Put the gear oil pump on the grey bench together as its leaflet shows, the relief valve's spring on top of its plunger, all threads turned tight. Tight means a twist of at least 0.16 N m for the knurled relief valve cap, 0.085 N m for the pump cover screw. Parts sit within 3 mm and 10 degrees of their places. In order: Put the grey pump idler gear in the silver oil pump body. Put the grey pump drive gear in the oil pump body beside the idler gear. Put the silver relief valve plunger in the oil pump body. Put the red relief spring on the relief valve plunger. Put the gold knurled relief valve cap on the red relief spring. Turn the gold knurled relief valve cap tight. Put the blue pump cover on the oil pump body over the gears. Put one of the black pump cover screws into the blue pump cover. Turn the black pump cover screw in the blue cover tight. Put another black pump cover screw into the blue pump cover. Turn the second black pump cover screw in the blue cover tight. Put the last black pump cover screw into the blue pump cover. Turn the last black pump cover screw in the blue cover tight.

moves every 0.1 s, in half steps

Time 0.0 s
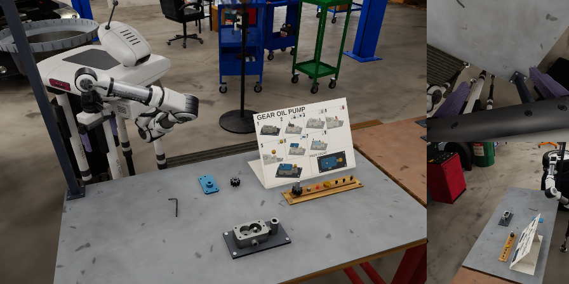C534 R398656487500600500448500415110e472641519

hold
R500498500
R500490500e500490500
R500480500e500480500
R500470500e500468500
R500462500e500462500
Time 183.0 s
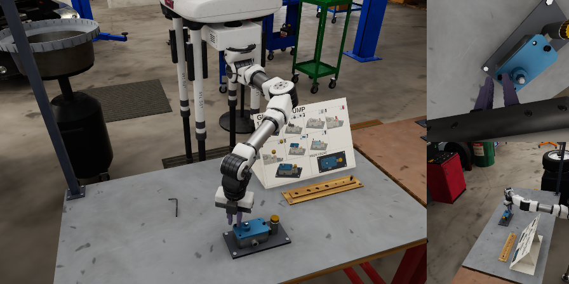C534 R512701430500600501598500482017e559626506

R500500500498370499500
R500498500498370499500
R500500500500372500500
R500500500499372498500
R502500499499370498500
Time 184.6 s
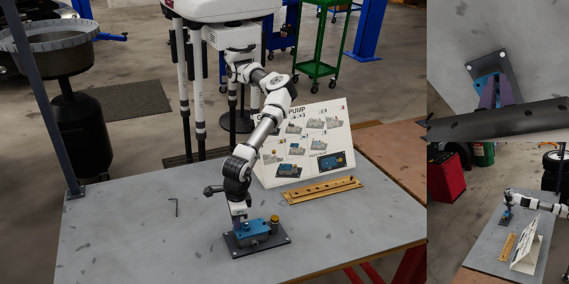C534 R513702430500600500485500599008e557620505

hold
hold
R500500500500518500500
R500500500500560500500
R498500501500598500500
R498500501501618502500
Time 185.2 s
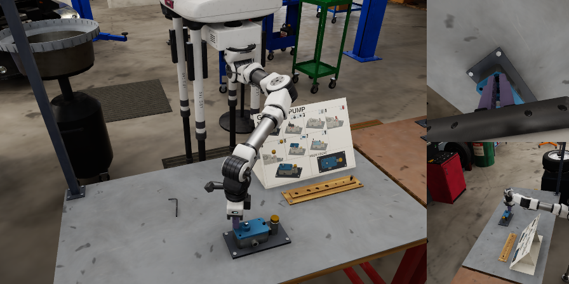C534 R513702430500600500520500598008e557621505

R500500500501620502500
R500500500502620501500
R500500500501620502500
R498500501501622502500
R498500501501622502500
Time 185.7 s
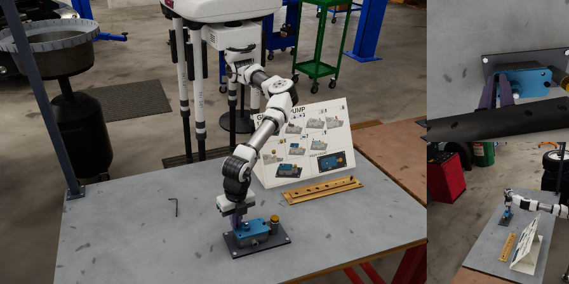C534 R513702430500600500595500532008e558624506

R498500501501620502500
R501500502502620501500
R501500502501620502500
R501500502501622502500
R498500501501620502500
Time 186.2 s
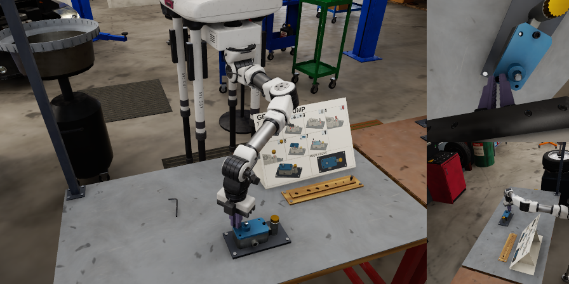C534 R513702430500600500576500435008e560627506

R498502501502620499500
R498502501502620499500
R500502500502614501500
R500500500502596501500
R500500500502580501500
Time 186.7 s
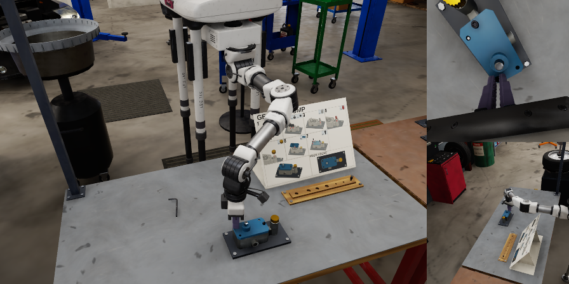C534 R513703430500600500489500401008e560629506

R498500501500570500500
R498500501501568502500
R498500501501568502500
R500500500501570502500
R500500500500570500500
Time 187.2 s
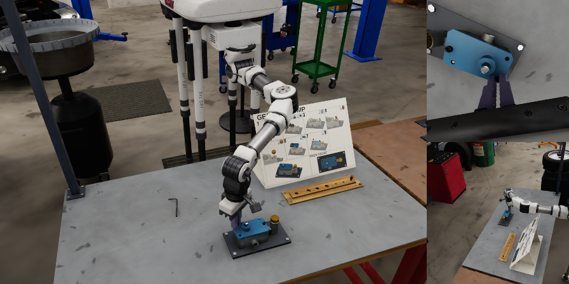C534 R513703430500600500435500424008e560630506

R500500500500564500500
R500500500500484500500
hold
hold
hold
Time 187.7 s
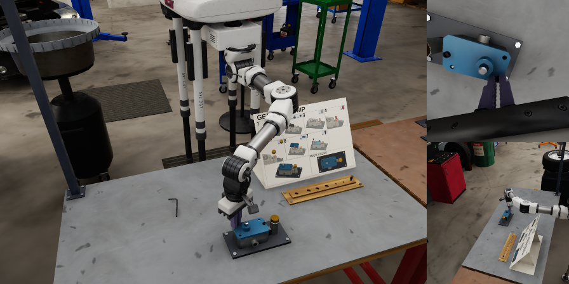C534 R513703430500600500431500428008e560630506

hold
R500500500500510500500
R500500500500522500500
R500500500500530500500
R500500500500528500500
R500500500500518500500
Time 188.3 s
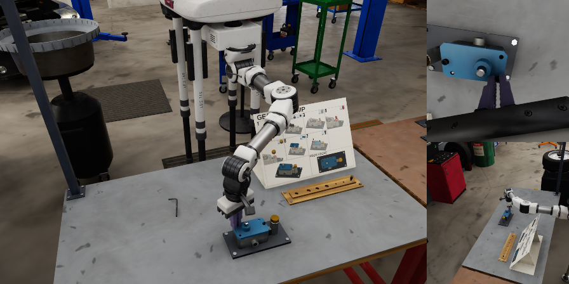C534 R513703430500600500420500440008e560630506

hold
hold
R500500500500502500510
R500500500500502500508
hold
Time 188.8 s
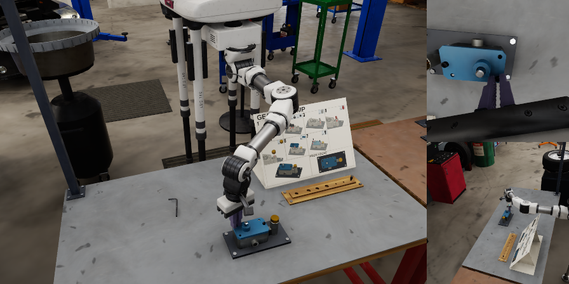C534 R513703430500600500418500443013e560630506

hold
R500496500
R500478500
R504456501500496500500
R527442513500480500500
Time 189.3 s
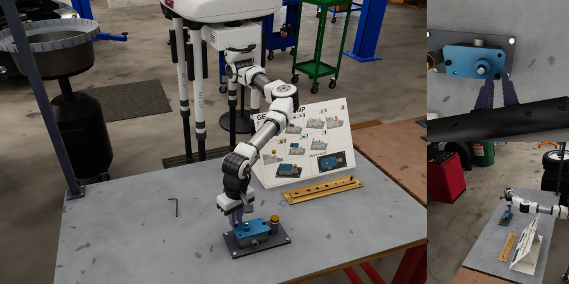C534 R513698430500600500418500442016e561628506

R552444529500460500500
R579462545500444500500
R594482553500434500500
R601500559500430500500
R604506560502430499500
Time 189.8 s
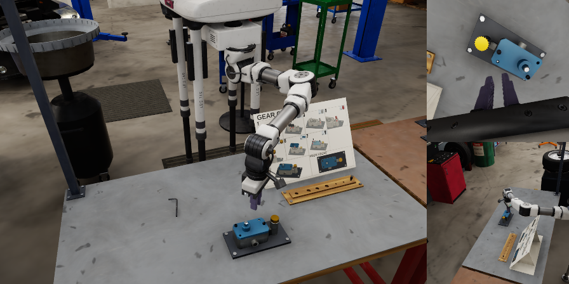C534 R532691441500600499453499412016e579621517

R603510559502430499500
R603512559500428500500
R601514559500428500500
R604512560500430500500
R604510560502430499500
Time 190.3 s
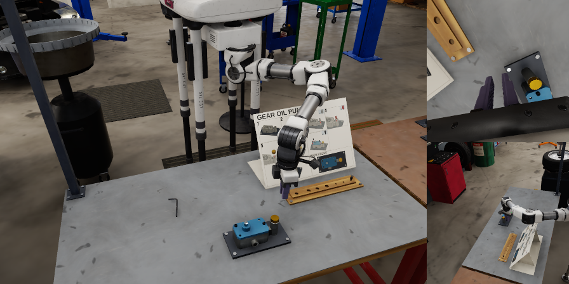C534 R558694455500600500512500401016e597618535

R603510559500430500500
R603512559500430500500
R603514559500430500500
R603512559500430500500
R601512559500430500500
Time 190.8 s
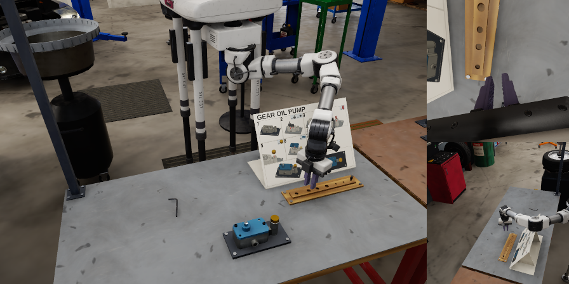C534 R584697470500600500567500426016e608616554

R604512560500430500500
R604512560502430499500
R603512559502430499500
R601512559500430500500
R601516559500430500500
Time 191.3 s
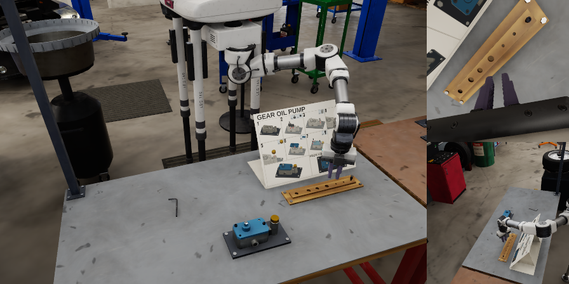C534 R610700484500600500598500478016e613615571

R601516557500432500500
R589520552502438499500
R574524544501448498500
R552528531499466498500
R534528520500482500500
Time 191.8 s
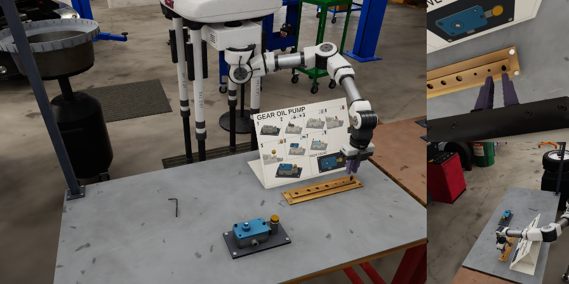C534 R630705496500600500597500526016e615617580

R517518510500492500500
hold
hold
hold
R500516500
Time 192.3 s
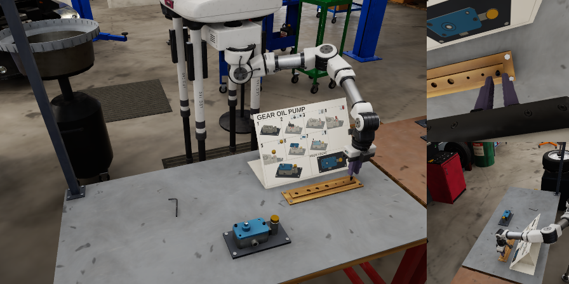C534 R633707497500600500595500530016e616619580

R502530499
R500536500
R499528498
R498516499
hold
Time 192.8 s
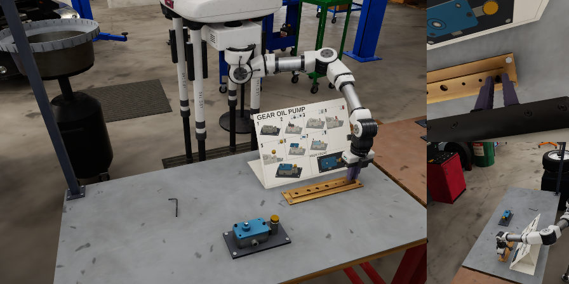C534 R633714497500600500595500530016e616622579

hold
R500500500500500500484
hold
hold
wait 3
R500496500
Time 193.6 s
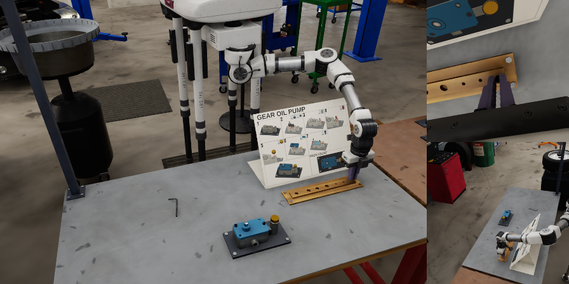C534 R633714497500600500595500530009e616622579

R500478500
R498456499
R482436488500494500500
R464428477500490500500
R441434460500486500500e487450475
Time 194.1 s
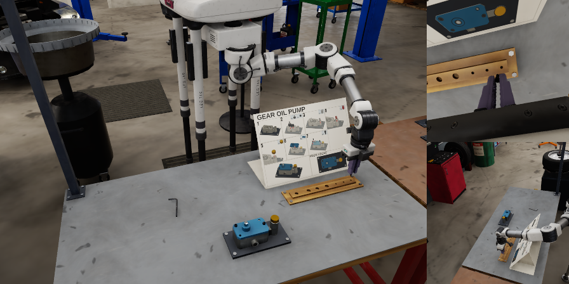C534 R629703495500600500594500533009e615616579

R424444449500484500500
R413458439500484500500
R408468438500484500500
R406476437500484500500
R406476437500484500500
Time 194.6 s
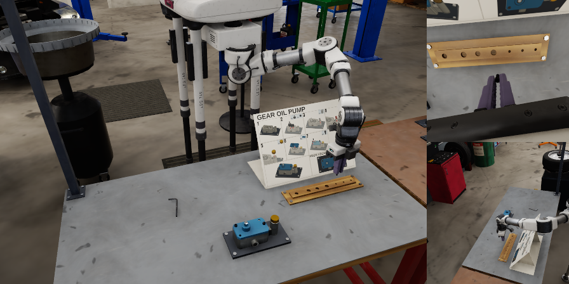C534 R608692481500600500589500546009e611607567

R406478437500484500500
R406478437500484500500
R406478437500484500500
R406478437500484500500
R405480435498482501500
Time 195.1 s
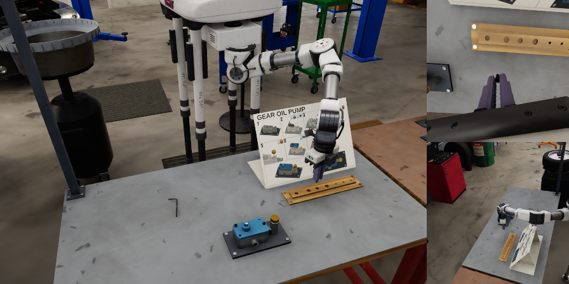C534 R584687465500600500582500558009e603604550

R405480435498482501500
R404480437500484500500
R406478437500484500500
R406478437500484500500
R406478437500484500500
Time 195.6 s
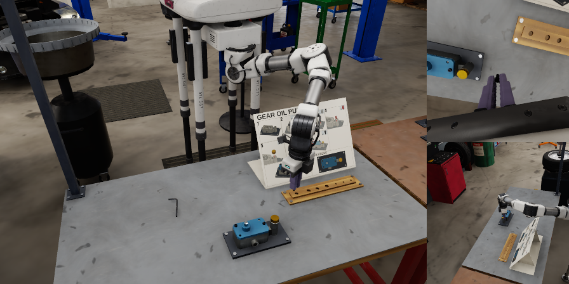C534 R560681450500600500572500569009e590603533

R406480437499484498500
R406480437498484499500
R406480437498484501500
R406482437500484500500
R406494437500484500500
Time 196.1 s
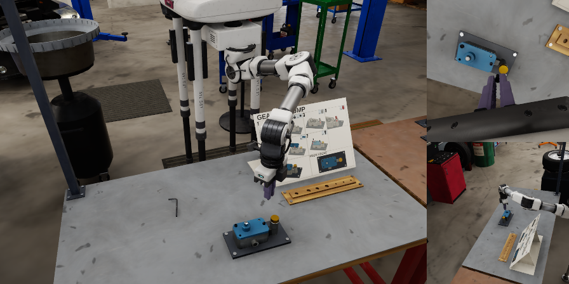C534 R536676434500600500562500578009e572605516

R406510437499484498500
R416536444498484499500
R429560453498484501500
R454576469498486501500
R474578482500488500500
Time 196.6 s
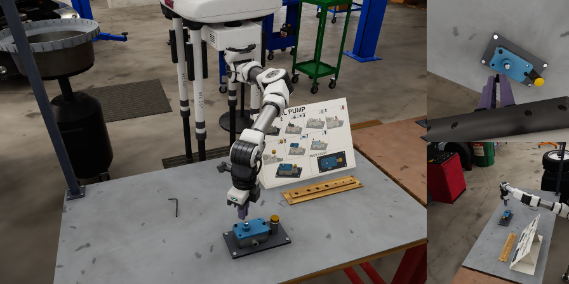C534 R517686422500600500551500586009e552616504

R492566492499492498500
R497550497
R498526501498498501500
R500510500
hold
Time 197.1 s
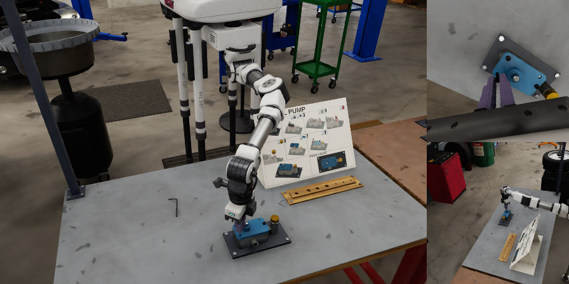C534 R515696421500600500547500588009e550622503

R500500500
hold
R500502500
R501506498
R501512498502500499500
R501514498
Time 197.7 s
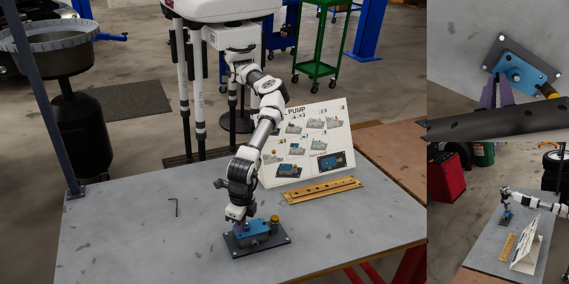C534 R516697420500600500547500588009e549623503

R502512499
R502510499
R500512500
R500514500
R500514500
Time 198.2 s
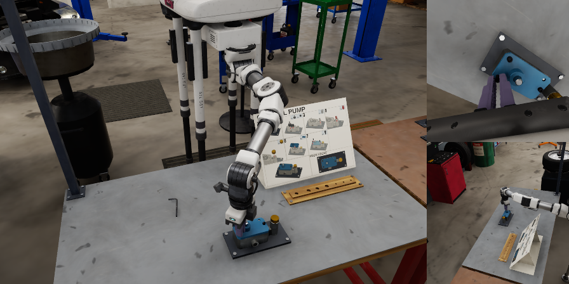C534 R516701420500600500547499588009e549625502

R500512500
R500510500
hold
R500500500
hold
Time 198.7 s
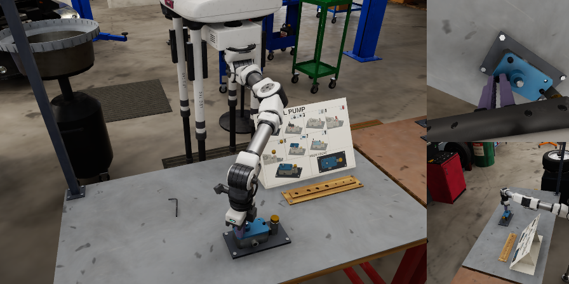C534 R516702420500600500547500588009e549626502

hold
hold
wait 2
R498500501500550500500
R498500501501600502500
R498500501501628502500
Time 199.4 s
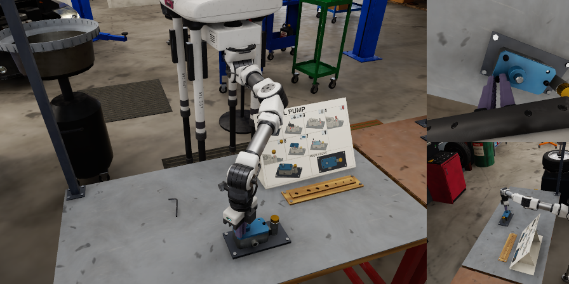C534 R516702420500600500572500569009e549626502

R499500502502628501500
R499500502502628501500
R499500502502628501500
R499500502502630501500
R499500502502630501500
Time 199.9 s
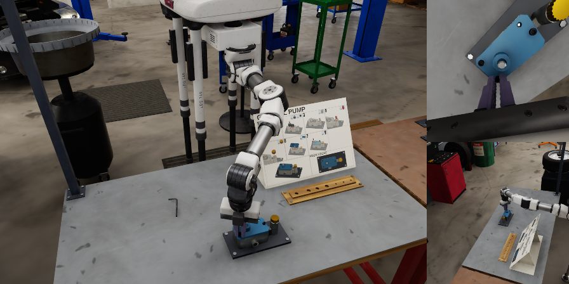C534 R516702420501600500594499466009e550628502

R501500502503630503500
R501500502503630503500
R501500502502628501500
R501500502501628502500
R501500502501630502500
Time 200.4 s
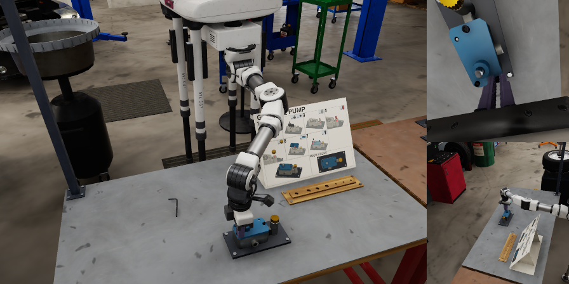C534 R515702420500600500511500401009e550630503

R501500502502630501500
R501500502502630499500
R500500500502628501500
R500500500502628501500
R500500500501628502500
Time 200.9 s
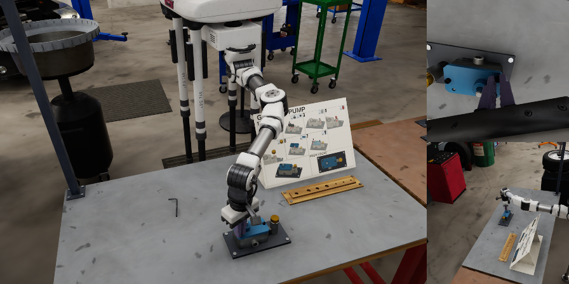C534 R515702421500600501416500446009e551632503

R500500500501630502500
R498500501501622502500
R498500501500580500500
R498500499500534500500
hold
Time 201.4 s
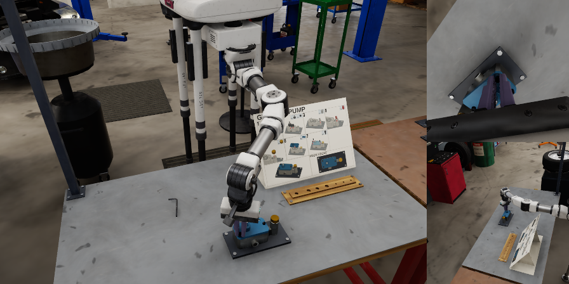C534 R516702421501600500403500523009e551633503

hold
hold
R498500501499500502510
R498500501499500502508
hold
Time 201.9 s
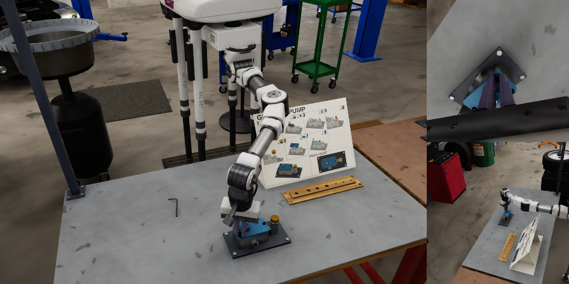C534 R516702421500600500403500523009e552633503

hold
hold
hold
R499496498500490500500
R499490498499472498500
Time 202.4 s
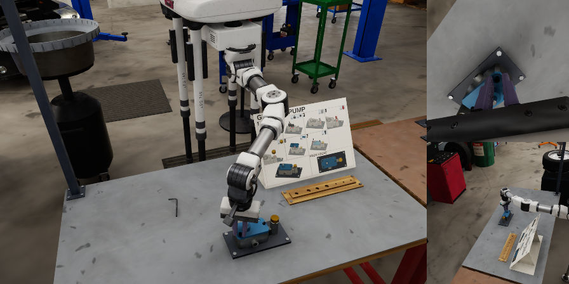C534 R515702420500600500402500519017e551633503

R497488497499442498500
R497492497499410498500
R499498496500388500500
R499500498500380500500
R500500500499378498500
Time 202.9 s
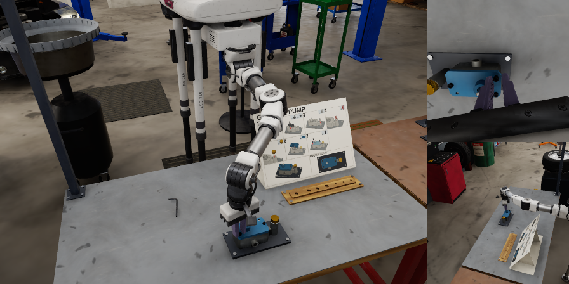C534 R515700420500600500420500440017e550632502

R500500500499380498500
R500500500499380498500
R500500500499378498500e496488501
R500500500498378499500
R500500500498378499500
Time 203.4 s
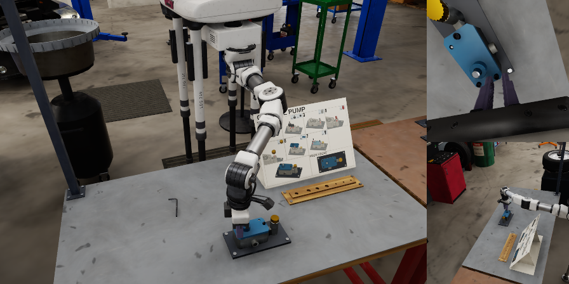C534 R515700420500600500512500401017e549629502

R500500500498380501500
R500500500500380500500
R500500500499380498500
R500500500499378498500
R500500500499378498500
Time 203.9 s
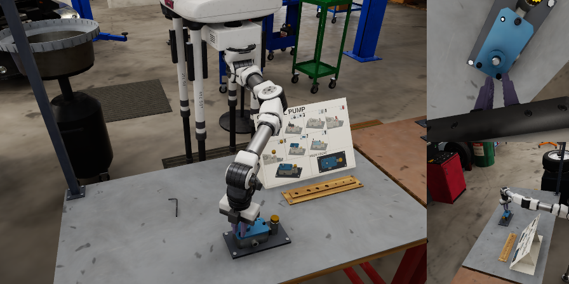C534 R515700420500600500592500460017e549628502

R500500500499378498500
R500500500499380498500
R500498500498380499500
R500500500498380499500
R500500500499378498500
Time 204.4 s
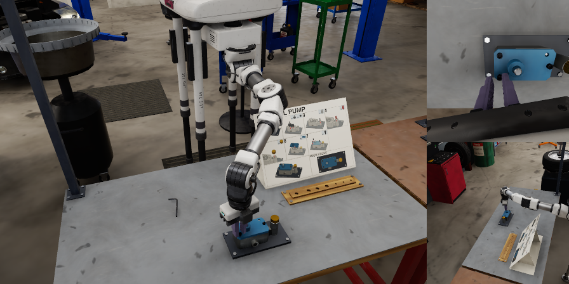C534 R515700420500600500581500559017e549627502

R500500500499378498500
R500500500499378498500e494488500
R502500499499380498500
R500498500499380498500
R501500502499378498500
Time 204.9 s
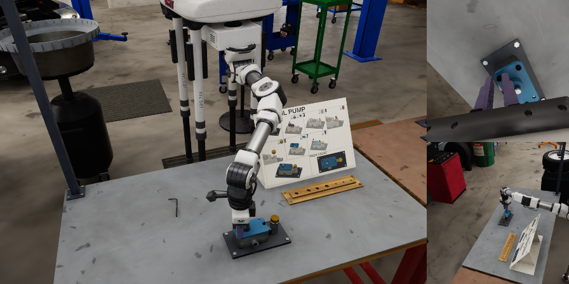C534 R515700420500600501490499599017e547624502

R501500504498378499500
R503504503498394499500
R503508503500420500500
R501512502500452500500
R500506500500478500500
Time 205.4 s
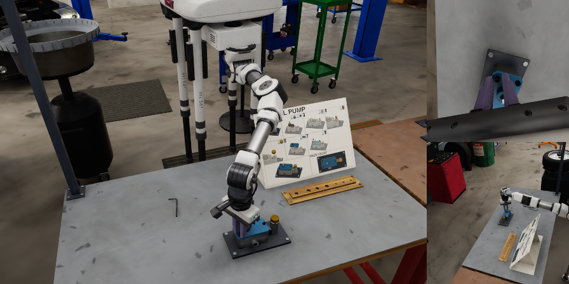C534 R515702420500600500428500569017e548623502

hold
hold
hold
R500502500500500500484
hold
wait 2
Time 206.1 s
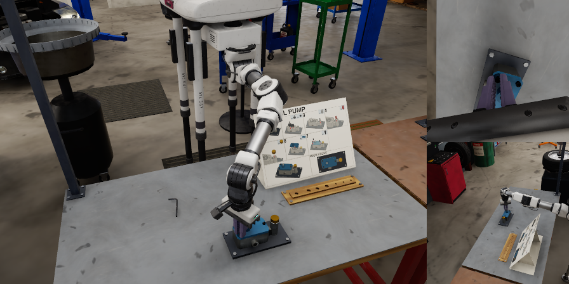C534 R516702420500600500427500568010e548623502

hold
hold
R499500502500508500500
R499500502502550501500
R499500502502596501500
R499500502502624501500
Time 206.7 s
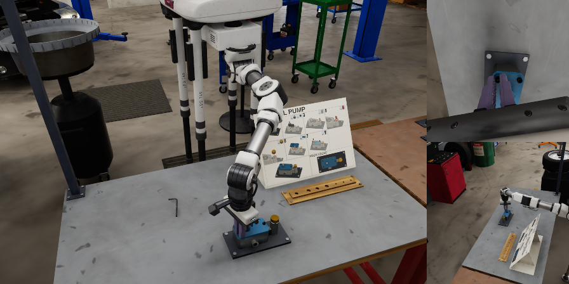C534 R516702420500600500451500587009e548624502

R499500502501630502500
R499500502502630501500
R499500502502630501500
R498500501502630501500
R498500501503630503500
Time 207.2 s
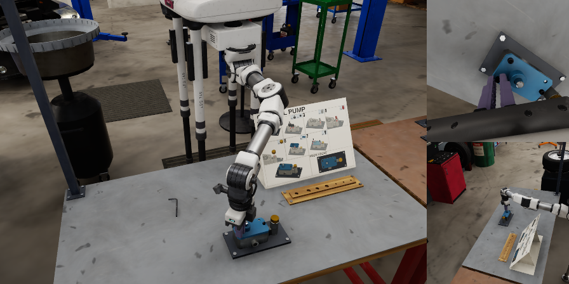C534 R516702420501600500556500583009e549626502

R498500501503630503500
R498500501501630502500
R498500501501630502500
R498500501501628502500
R498500501503628503500
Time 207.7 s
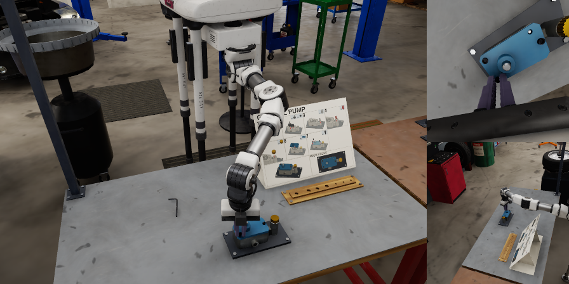C534 R516702420501600500599499487009e550628503

R498500501503630503500
R498500501502630501500
R498500501501630502500
R498500501501628504500
R498500501503628503500
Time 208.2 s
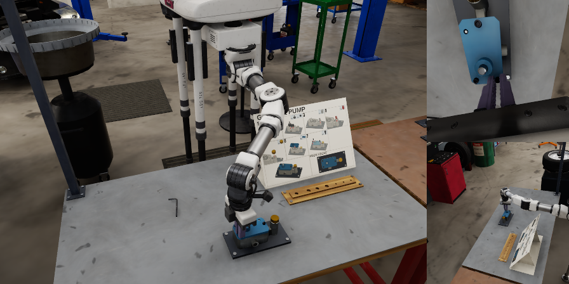C534 R516702420501600500532500405009e551630503

R498500501502628501500
R498500501501630502500
R498500501501630502500
R498500501502630501500
R498500501502628501500
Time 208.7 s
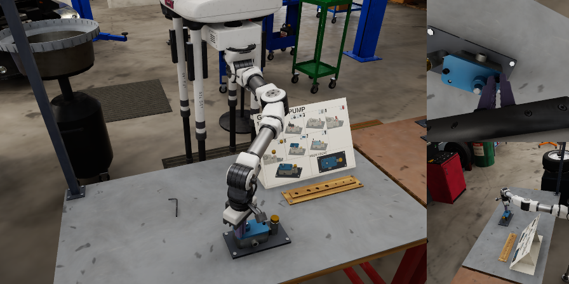C534 R516702420501600500430500429009e551632503

R498500501502628501500
R498500501501628504500
R498500501501622502500
R498500501501580502500
R498500501502534499500
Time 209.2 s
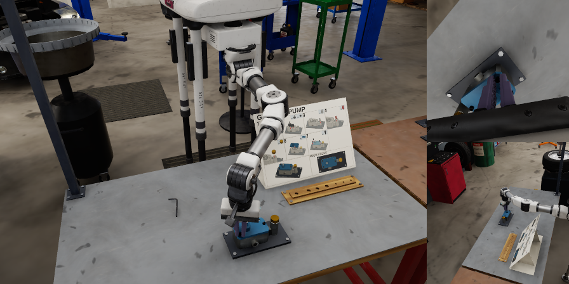C534 R516702420500600500402500519009e551633503

hold
hold
R500500500500500500500
hold
hold
hold
R500500500500500500500
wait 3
R500500500500500500510
R500500500500500500508
hold
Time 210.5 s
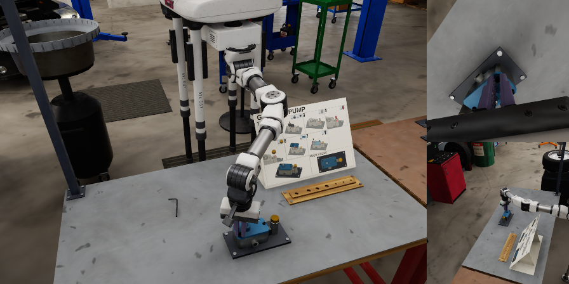C534 R516702420501600500403501523009e551633503

hold
hold
hold
hold
R500496500500488500500
R498492499500468500500
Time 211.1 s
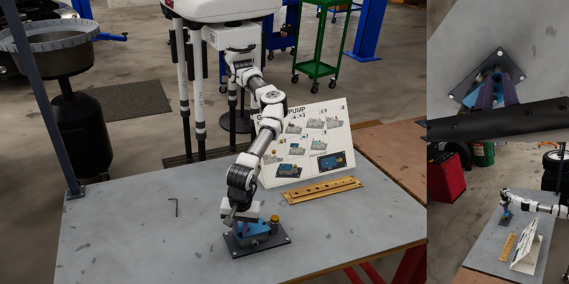C534 R516702420501600501402501518017e551633503

R498490499498438501500
R495494497498408501500
R497498497499386498500
R498500499499380498500
R500500500499378498500
